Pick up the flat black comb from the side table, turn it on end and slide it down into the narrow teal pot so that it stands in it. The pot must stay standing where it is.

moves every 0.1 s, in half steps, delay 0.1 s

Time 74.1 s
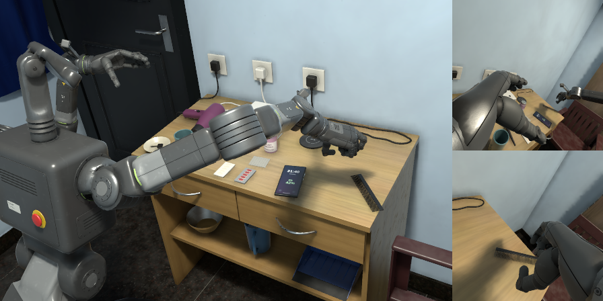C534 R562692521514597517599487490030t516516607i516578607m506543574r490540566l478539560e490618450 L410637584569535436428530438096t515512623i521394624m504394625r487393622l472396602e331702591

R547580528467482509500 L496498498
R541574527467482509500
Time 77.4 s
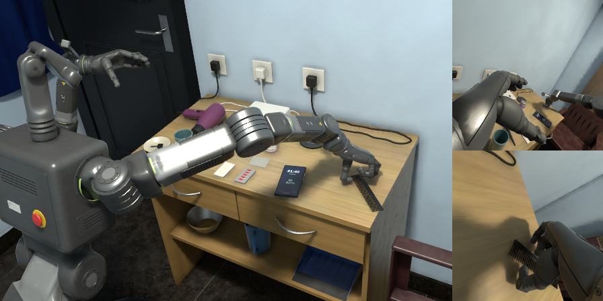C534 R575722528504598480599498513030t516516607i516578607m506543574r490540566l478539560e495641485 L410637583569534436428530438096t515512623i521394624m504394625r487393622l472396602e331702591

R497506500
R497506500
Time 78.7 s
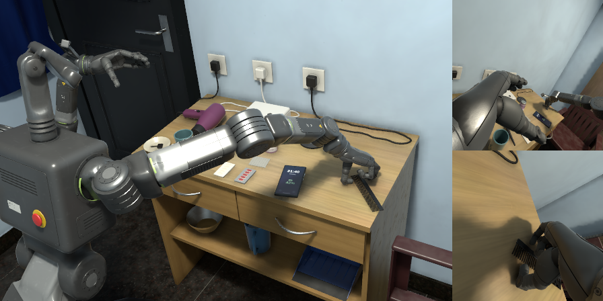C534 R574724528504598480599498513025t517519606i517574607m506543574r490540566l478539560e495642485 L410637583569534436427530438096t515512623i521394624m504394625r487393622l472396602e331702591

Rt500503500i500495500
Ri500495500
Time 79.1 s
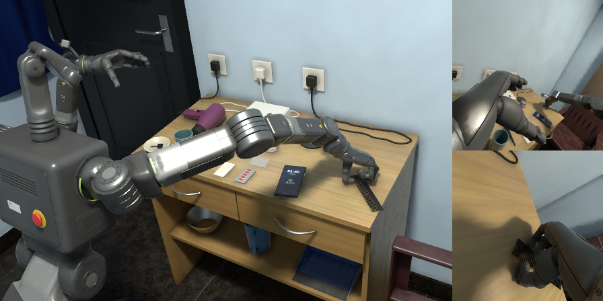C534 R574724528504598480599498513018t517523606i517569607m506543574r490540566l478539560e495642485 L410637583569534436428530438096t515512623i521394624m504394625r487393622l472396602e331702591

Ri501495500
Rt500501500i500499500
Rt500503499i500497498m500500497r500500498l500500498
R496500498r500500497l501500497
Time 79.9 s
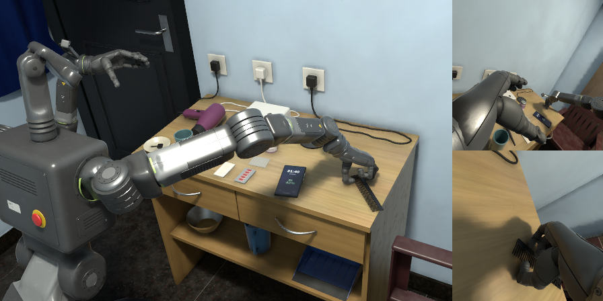C534 R574724528504598480599498513016t517524607i517568608m506544570r490540562l479540556e495642485 L410637583569534436428530438096t515512623i521394624m504394625r487393622l472396602e331702591

Rm500500497r500500497l500500498
hold
Rt500504498m500500497r500501498l500501498
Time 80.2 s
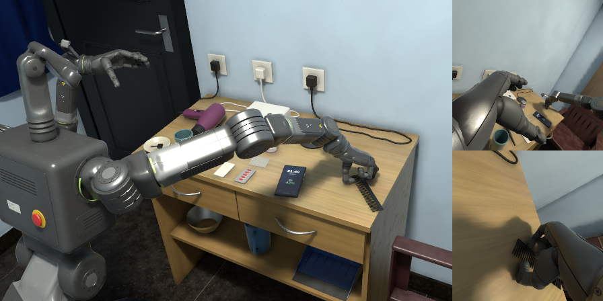C534 R574724528504598480599498513016t517524607i517568608m506544567r490540560l479540554e495642485 L410637583569534436428530438096t515512623i521394624m504394625r487393622l472396602e331702591

hold
hold
R497488500m500501499r500501499l500501499
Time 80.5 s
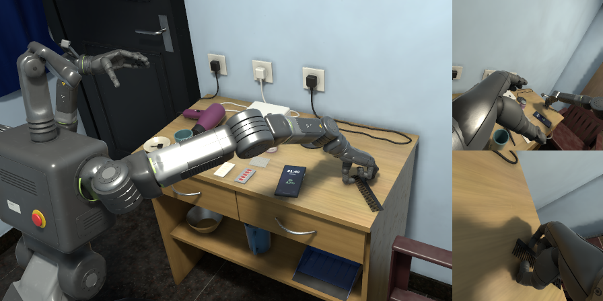C534 R574724528504598480599498513016t517524607i517568608m506544565r490541559l478540553e495642485 L410637583569534436428530438096t515512623i521394624m504394625r487393622l472396602e331702591

R497478500
R497462500
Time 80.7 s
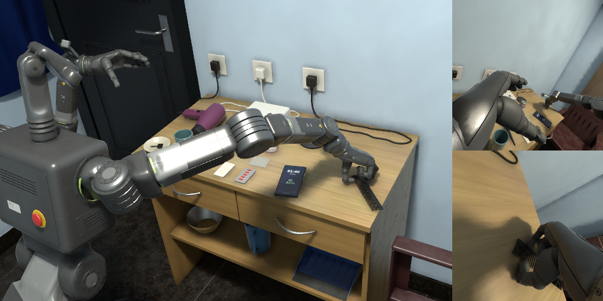C534 R574723528504598480599499513017t518524607i517568608m506544565r490541558l478541553e495642485 L410637584569534436427530438096t515512623i521394624m504394625r487393622l472396602e331702591

R493450500
R486436505501500502500
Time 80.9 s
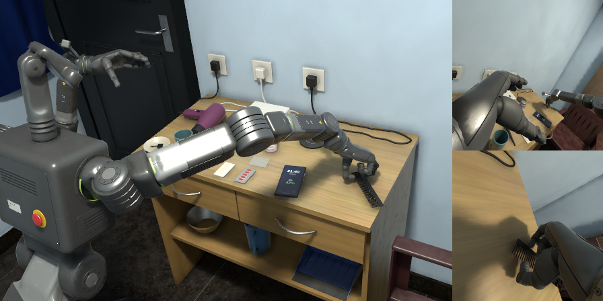C534 R574719528504598480599498513017t518524607i517568608m506544564r490542558l478541552e495640484 L410637583569534436427530438096t515512623i521394624m504394625r487393622l472396602e331702591

R480428507504498502500
R473424510513492508500
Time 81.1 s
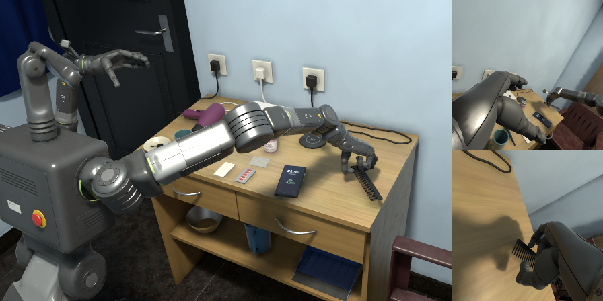C534 R573713528504598480599499513017t518524607i517568608m506544564r490542558l478541552e495636483 L410637583569534436427530438096t515512623i521394624m504394625r487393622l472396602e331702591

R465424510522488514500
R457422511530486518500
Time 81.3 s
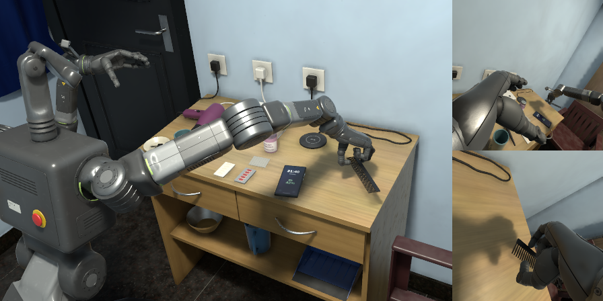C534 R570706530501599486599501516017t518524607i517568608m506544564r490542558l478541552e495632479 L410637584569534436428530438096t515512623i521394624m504394625r487393622l472396602e331702591

R450422513532486517500
R444422515533486518500t499503498r500501499
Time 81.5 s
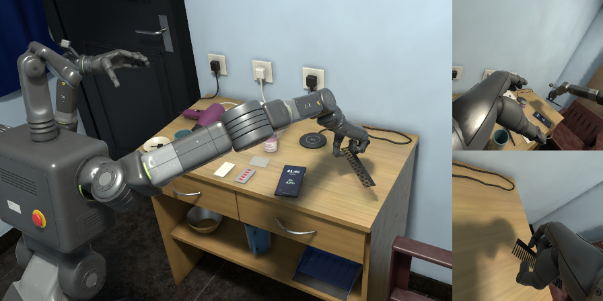C534 R566698531495600496598505521017t518524607i517568608m506544564r490542558l478541552e495628471 L410637583569534436427530438096t515512623i521394624m504394625r487393622l472396602e331702591

R440424519531486520500
R432428522531486520500
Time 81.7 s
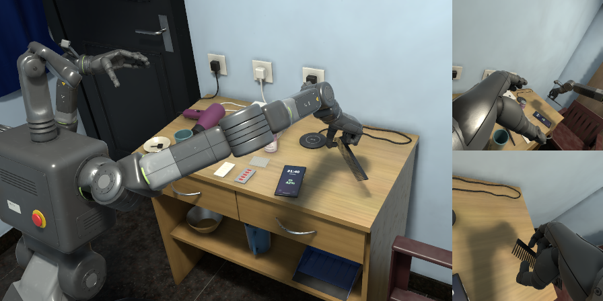C534 R560690533489599507596508527017t517524607i517568608m506544564r490542557l478541552e494626463 L410637583569534436427530438096t515512623i521394624m504394625r487393622l472396602e331702591

R427432525530486518500
R421436527530486518500
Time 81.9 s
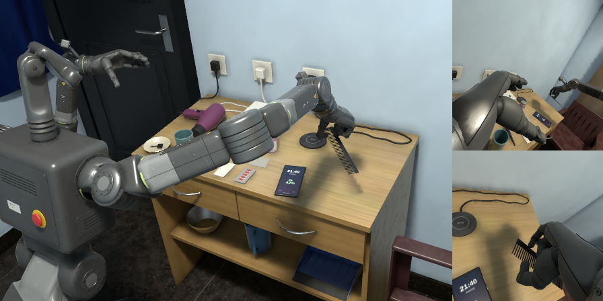C534 R553683536482597517594511533017t517524607i517568608m506544564r490542557l478541552e494625456 L410637583569534436427530438096t515512623i521394624m504394625r487393622l472396602e331702591

R416440530530486518500
R413444533530486518500
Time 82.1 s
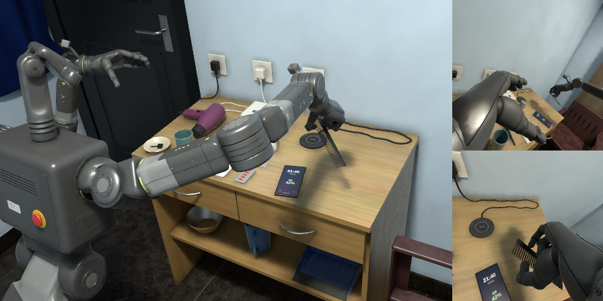C534 R545677539475593526591513538017t517524607i517568608m506544564r490542557l478541552e493625450 L410637583569534436427530438096t515512623i521394624m504394625r487393622l472396602e331702591

R410448535530486518500
R406454537530486518500
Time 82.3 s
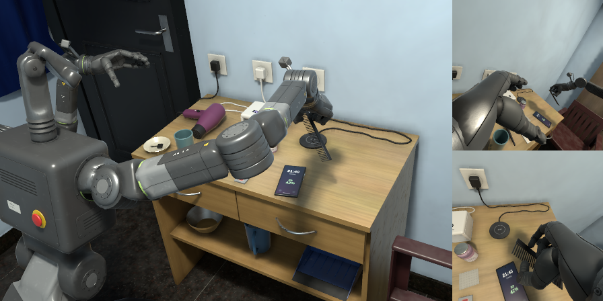C534 R536671543468588534588514544017t517524607i517568608m506544564r490542557l478541552e493626446 L410637583569534436427530438096t515512623i521394624m504394625r487393622l472396602e331702591

R403460540530486518500
R403464540529486516500
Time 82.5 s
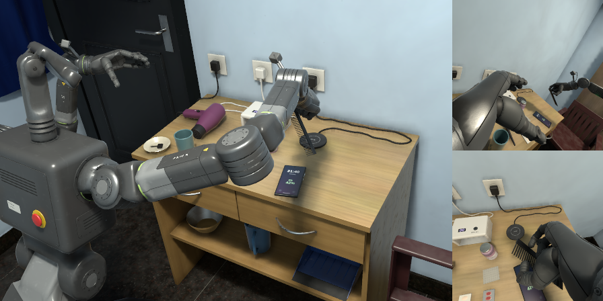C534 R526667548461582542585515550017t517524607i517568608m506544564r490542557l478541552e492628442 L410637583569534436427530438096t515512623i521394624m504394625r487393622l472396602e331702591

R403470540526486516500
R401472541526488516500
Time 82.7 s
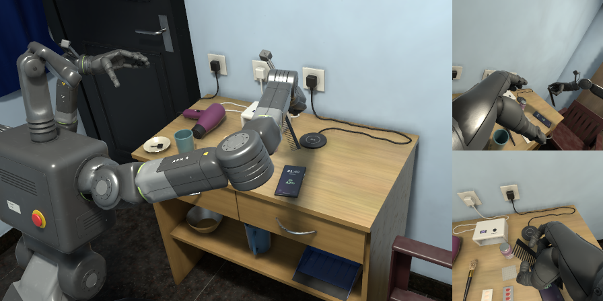C534 R516664552455576547582514556017t517524607i517568608m506544564r490542557l478541552e492629440 L410637583569534436427530438096t515512623i521394624m504394625r487393622l472396602e331702591

R400476542527488517500
R398480543529488516500
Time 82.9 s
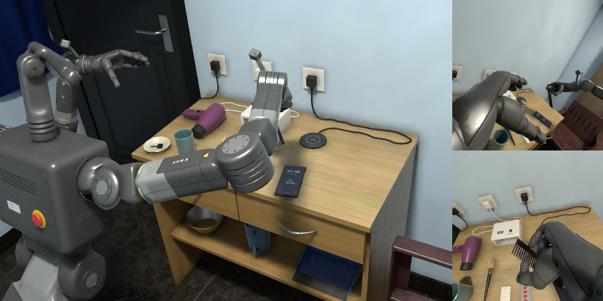C534 R506661556449568552579514560017t517524607i517568608m506544564r490542557l478541552e492630440 L410637583569534436427530438096t515512623i521394624m504394625r487393622l472396602e331702591

R401484544528488515500
R401488544528488515500
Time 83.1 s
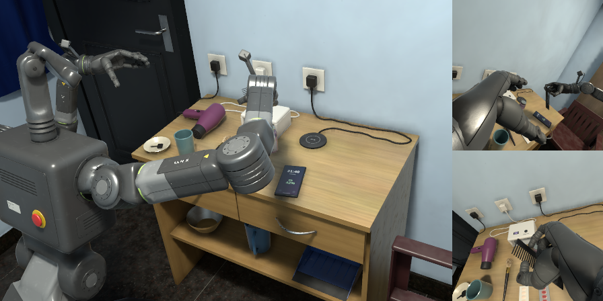C534 R495659561443560556575512565017t517524607i517568608m506544564r490542557l478541552e492630440 L410637583569534436427530438096t515512623i521394624m504394625r487393622l472396602e331702591

R399492545526486516500
R396496544529486516500
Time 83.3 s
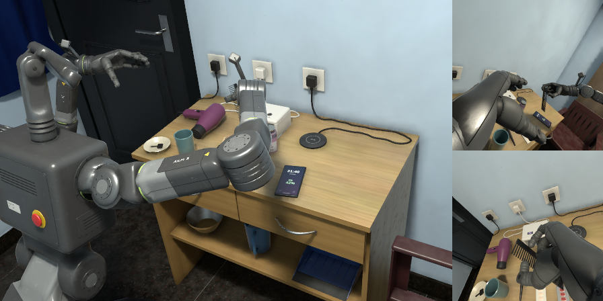C534 R485658566437551559572509569017t517524607i517568608m506544564r490542557l478541552e493630441 L410637583569534436427530438096t515512623i521394624m504394625r487393622l472396602e331702591

R399498545529488516500
R401502544529488516500
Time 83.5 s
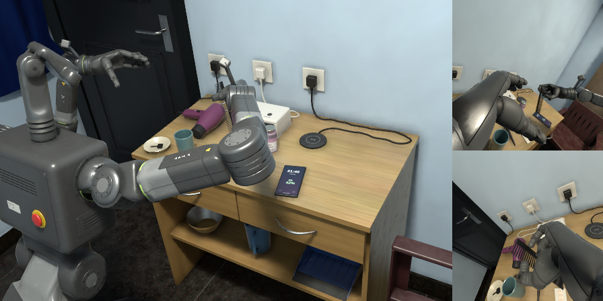C534 R475657570432542560568506573017t517524607i517568608m506544564r490542557l478541552e493629444 L410637583569534436427530438096t515512623i521394624m504394625r487393622l472396602e331702591

R398506546529486516500
R400512549521490512500
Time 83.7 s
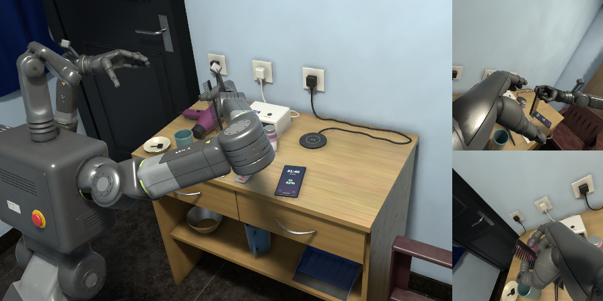C534 R464657575427532560564502577017t517524607i517568608m506544564r490542557l478541552e494627450 L410637583569534436427530438096t515512623i521394624m504394625r487393622l472396602e331702591

R408512553
R416510555e458426611
